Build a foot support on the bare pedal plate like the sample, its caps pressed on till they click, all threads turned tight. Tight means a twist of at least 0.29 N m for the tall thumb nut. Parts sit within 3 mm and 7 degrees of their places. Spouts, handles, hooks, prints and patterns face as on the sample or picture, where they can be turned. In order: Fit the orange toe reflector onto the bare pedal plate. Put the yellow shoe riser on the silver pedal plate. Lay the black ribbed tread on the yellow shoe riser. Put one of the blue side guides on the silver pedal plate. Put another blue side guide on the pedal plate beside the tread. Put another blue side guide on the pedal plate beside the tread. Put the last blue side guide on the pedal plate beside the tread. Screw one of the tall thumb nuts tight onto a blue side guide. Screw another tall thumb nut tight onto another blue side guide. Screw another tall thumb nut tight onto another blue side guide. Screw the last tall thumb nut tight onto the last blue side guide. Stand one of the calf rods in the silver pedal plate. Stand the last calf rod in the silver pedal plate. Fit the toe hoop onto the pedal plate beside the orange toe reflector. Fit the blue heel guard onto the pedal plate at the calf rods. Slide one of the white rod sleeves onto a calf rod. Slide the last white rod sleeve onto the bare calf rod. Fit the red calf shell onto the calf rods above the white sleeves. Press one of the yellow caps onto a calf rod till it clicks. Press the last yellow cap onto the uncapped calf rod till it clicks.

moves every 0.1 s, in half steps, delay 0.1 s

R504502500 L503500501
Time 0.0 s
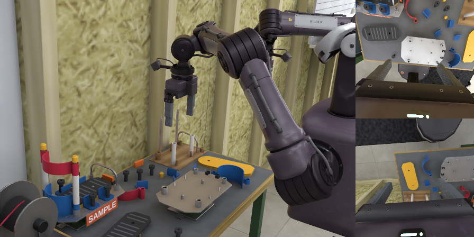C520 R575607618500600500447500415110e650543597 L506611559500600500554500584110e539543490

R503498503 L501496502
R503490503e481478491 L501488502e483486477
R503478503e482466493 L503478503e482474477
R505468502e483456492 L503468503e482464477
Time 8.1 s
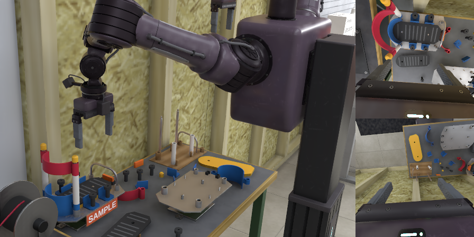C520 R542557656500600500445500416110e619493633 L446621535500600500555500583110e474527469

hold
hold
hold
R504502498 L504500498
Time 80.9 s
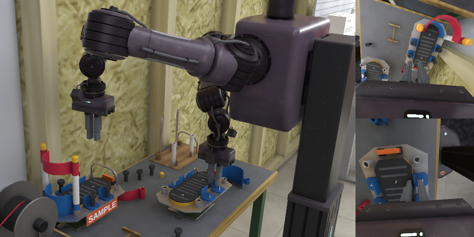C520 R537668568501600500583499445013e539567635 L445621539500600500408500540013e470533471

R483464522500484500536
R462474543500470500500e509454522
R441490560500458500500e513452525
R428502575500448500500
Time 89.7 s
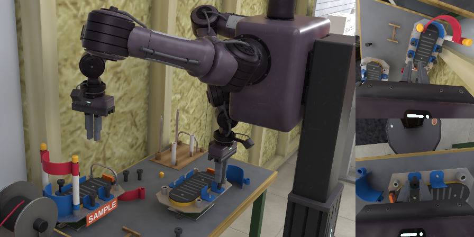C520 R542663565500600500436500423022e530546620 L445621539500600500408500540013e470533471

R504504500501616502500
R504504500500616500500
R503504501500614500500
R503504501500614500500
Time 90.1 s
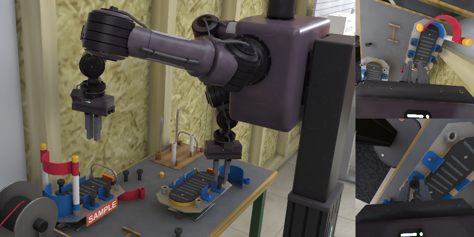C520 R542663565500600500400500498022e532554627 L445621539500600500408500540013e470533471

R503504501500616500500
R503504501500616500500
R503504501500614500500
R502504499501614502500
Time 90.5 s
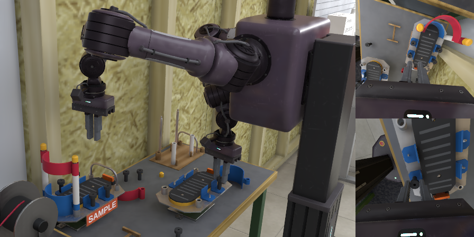C520 R542663565500600500434500575022e536562631 L445621539500600500408500540013e470533471

R502504499501614502500
R503504501500614500500e503508501
R503504501500614500500e497496497
R503504501501614502500e499504498
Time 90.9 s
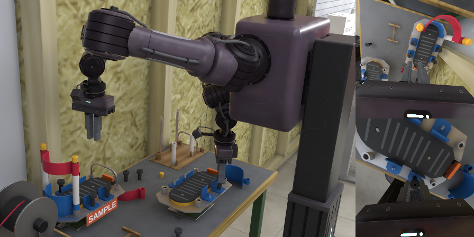C520 R542663565501600500514500599022e538568634 L445621539500600500408500540013e470533471

R503504501501614502500e496498495
R503504501500614500500
R503504501501614502500e498504494
R503504501501614502500e496500495
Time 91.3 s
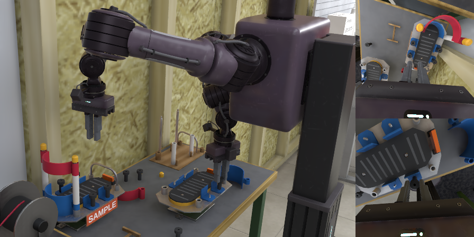C520 R542663565500600500584500554022e539569634 L445621539500600500408500540013e470533471

R503504501500612500500e496496495
R503504501500614500500e496496495
R503504501501614502500e494498492
R503504501501614502500e495500493
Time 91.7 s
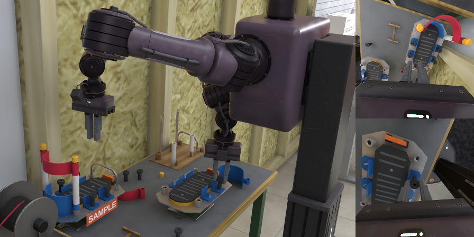C520 R542663565500600500592500460022e538568634 L445621539500600500408500540013e470533471

R503504501500614500500e501508497
R503504501500606500500
R503504501501566502500
hold
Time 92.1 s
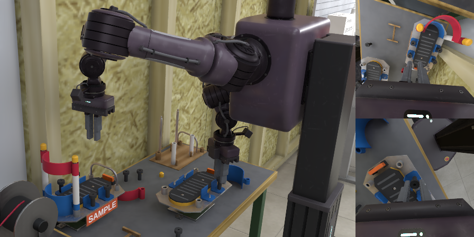C520 R542663565500600500542500409022e540570635 L445621539500600500408500540013e470533471

hold
hold
R503504501500500500510
R503504501500500500509
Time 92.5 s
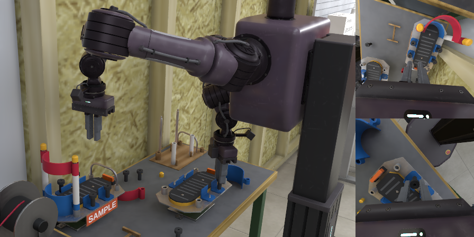C520 R542663565500600500532500405022e540571635 L445621539500600500408500540013e470533471

hold
hold
hold
hold
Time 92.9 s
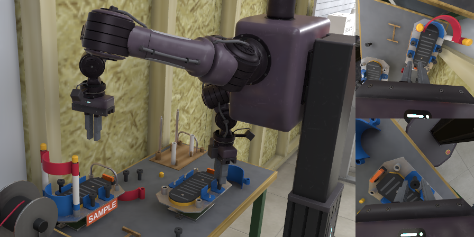C520 R541664565500600500532500405031e540571635 L445621539500600500408500540013e470533471

R504502500501472502500
R504500498501426502500
R504498498500394500500e480464483
R504500500500384500500
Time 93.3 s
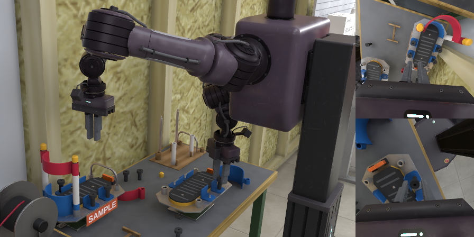C520 R542664565499600500564500423031e539570634 L445621539500600500408500540013e470533471

R504500500500384500500
R504502500500384500500
R505502502500384500500e482460479
R503502501501382502500
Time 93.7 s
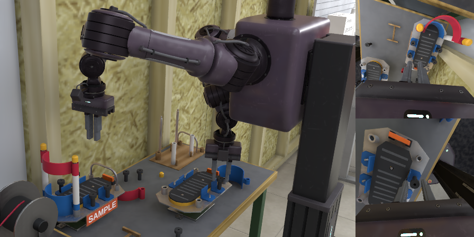C520 R542663565500600499600500501031e536562632 L445621539500600500408500540013e470533471

R503502501501384502500
R504502500502384499500
R503502501500384500500e483460470
R503502501500384500500
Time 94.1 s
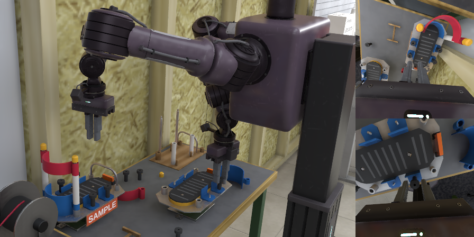C520 R542663565500600500562500578031e532554627 L445621539500600500408500540013e470533471

R505500502500384500500
R504500500500382500500e495486489
R503502501500384500500e498494494
R503502501500384500500e499500498
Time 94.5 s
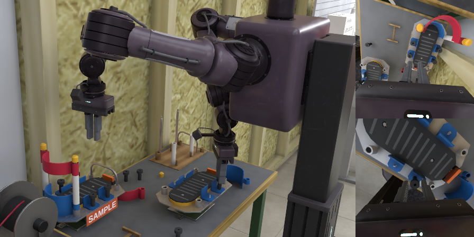C520 R542663565500600500479500598031e530548622 L445621539500600500408500540013e470533471

R503502501500382500500e500504500
R504502500500384500500e498498496
R503502501500384500500e498496496
R503502501500384500500e499494498
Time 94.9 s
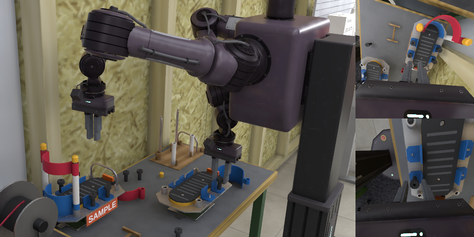C520 R542663565500600500411500546031e530547621 L445621539500600500408500540013e470533471

R503502501500384500500e500502500
R504502500500382500500e498498496
R504502500500384500500e499502498
R503502501500384500500
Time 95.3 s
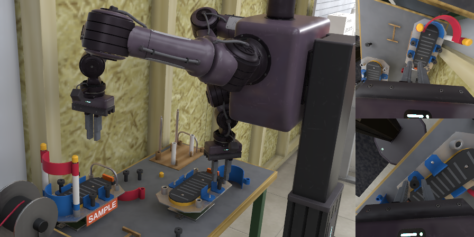C520 R542663565500600501408500460031e530547621 L445621539500600500408500540013e470533471

R502502499500384500500
R504502498500382500500
R504502500500410500469
R503502501500458500500
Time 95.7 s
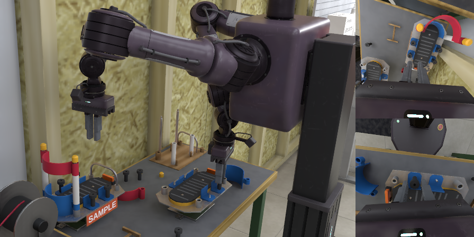C520 R542663565500600500476500403031e529541615 L445621538500600500408500540013e470533471

hold
hold
hold
R504502500
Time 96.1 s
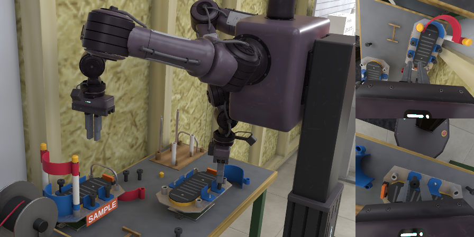C520 R541663565500600500481500402022e529540615 L445621539500600500408500540013e470533471

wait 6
R506502499
hold
hold
R506504499500548500500
R506504499500598500500
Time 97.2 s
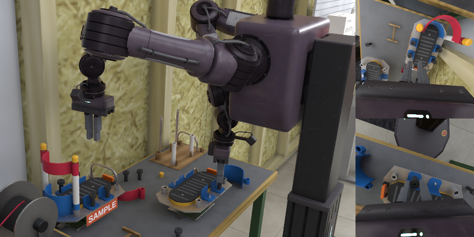C520 R541663565500600500476500403022e529540615 L445621539500600500408500540013e470533471

R506504499499616503500
R506504499501618502500
R506504498500618500500
R506504498498618501500
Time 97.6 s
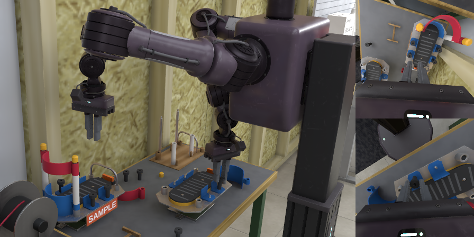C520 R542663565500600501411500455022e530548621 L445621539500600500408500540013e470533471

R506504498499618503500
R506504498500618500500
R504504498500618500500
R504504498499618503500
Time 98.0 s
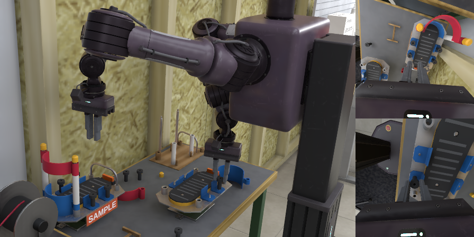C520 R542663565500600501414500551022e534558629 L445621539500600500408500540013e470533471

R504504498501618502500
R504504498501618502500
R504504498501618502500
R504504498501618502500
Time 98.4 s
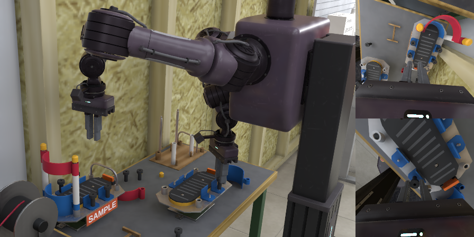C520 R542663565501600500474500596022e537565632 L445621539500600500408500540013e470533471

R504504498501618502500e498506496
R502504499500618500500e496496495
R502504499500618500500e496496495
R503504501501618502500e498502494
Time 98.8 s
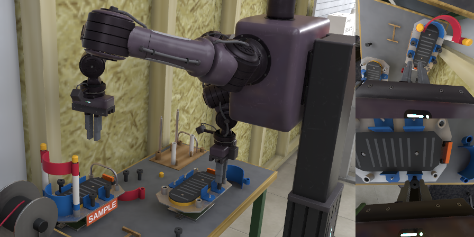C520 R542663565500600500558500581022e538568634 L445621539500600500408500540013e470533471

R503504501500616500500e499502498
R503504501500618500500e497500493
R503504501500618500500e498502496
R504504500500618500500e496498495
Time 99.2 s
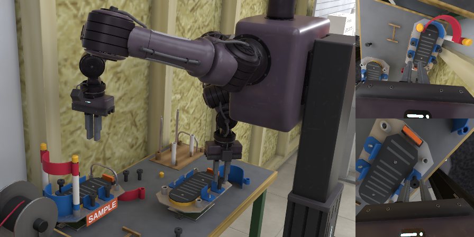C520 R542664565500600500600500506022e538568634 L445621539500600500408500540013e470533471

R504504500500618500500
R504504500500616500500e496498495
R504504500500616500500e495498493
R504504500500610500500
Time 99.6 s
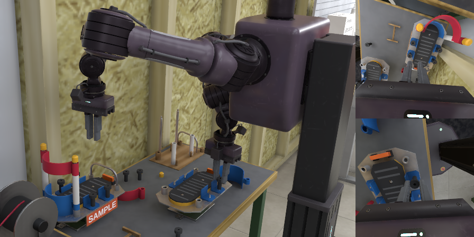C520 R542664565499600500568500427022e538568634 L445621539500600500408500540013e470533471

R504504500500568500500
R506504499500524500500
hold
hold
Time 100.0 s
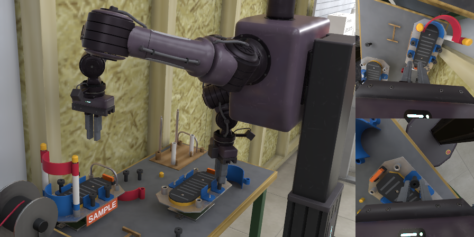C520 R541664565499600500532500405022e540571634 L445621539500600500408500540013e470533471

R506504499500500500510
R506504499500500500509
hold
hold
R503502501500490500500
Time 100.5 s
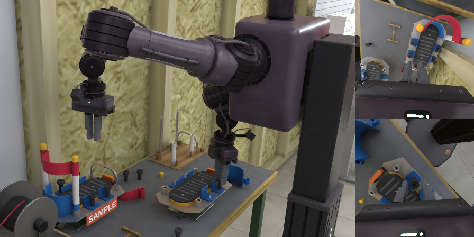C520 R542664565500600500532500405032e540571634 L445621539500600500408500540013e470533471

R503500501500450500500e488478492
R503502501500406500500
R503502501500386500500
R503502501501384502500e482466484
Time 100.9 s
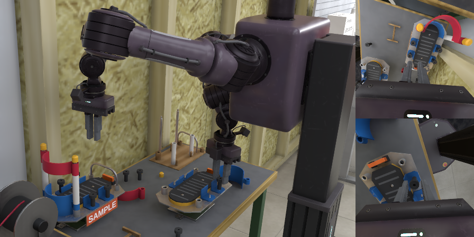C520 R542664565500600500572500431031e538568633 L445621539500600500408500540013e470533471

R504502500501384502500
R504500500500384500500
R504500500500384500500e482458479
R503502501500384500500
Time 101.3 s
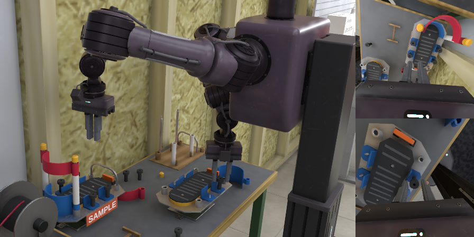C520 R542664565500600499599500512031e535561631 L445621539500600500408500540013e470533471

R503502501500384500500
R503502501500384500500
R504502500500384500500e483462466
R504502500501384502500
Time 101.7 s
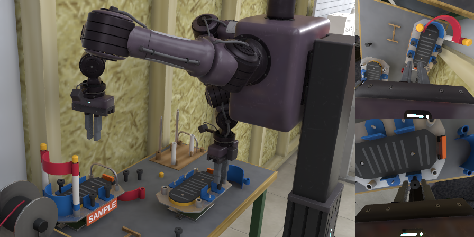C520 R542664565501600500554500584031e532553626 L445621539500600500408500540013e470533471

R504502500501382502500e494486485
R504502500500384500500e499498498
R503502503500384500500e501500502
R503502503500384500500e500502500
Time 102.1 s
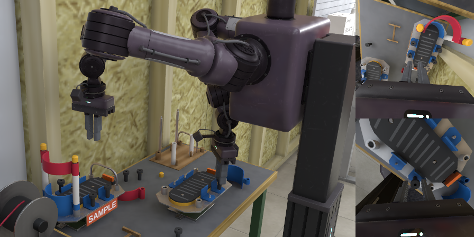C520 R542664565500600500468500595031e530548622 L445621539500600500408500540013e470533471

R503502501500384500500e499500498
R502502499500384500500e500502500
R504502498500384500500e498498496
R504502500500382500500e499500498
